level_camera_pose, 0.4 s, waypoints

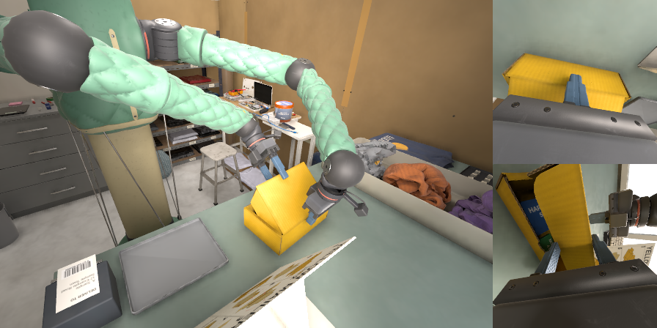R 101 413 596, 49 64 -59, 40 -77 -50, 60. L 191 483 489, -16 97 20, -77 0 -63, 0. Base. Camera 560, 0 51 86, 100 0 0
R525603399549564441540423450060 L548621372484597520423500437000 B500500500

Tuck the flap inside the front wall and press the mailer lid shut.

R525612399549564441540423450051 L548621372483597520423500437000
